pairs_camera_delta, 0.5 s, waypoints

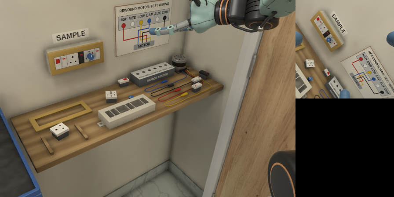R 48 -227 717, -84 -11 54, 44 -72 53, 123, tips 0 -70 147, 60 35 147, -60 35 147. Base. Camera 1470, 5 -83 -56

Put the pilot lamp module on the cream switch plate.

position x=-10 y=+51 z=+31 rotation rx=-3.0 ry=+4.6 rz=-19.5 grip=-35 thumb thumb_x=+0 thumb_y=+13 thumb_z=+0 index index_x=-19 index_y=-11 index_z=+0 middle middle_x=+19 middle_y=-11 middle_z=+0
